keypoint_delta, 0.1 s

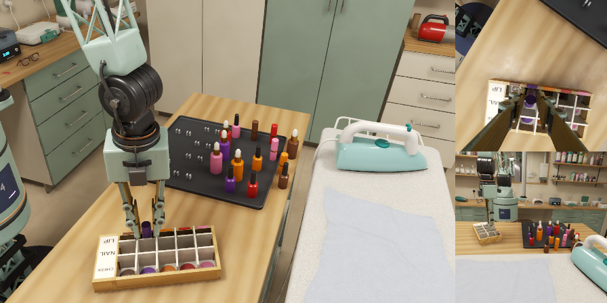R -158 645 602, -1 100 0, 99 1 15, 29. Camera 729, 2 58 81, 100 -4 0

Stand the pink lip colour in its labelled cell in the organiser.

R501471501
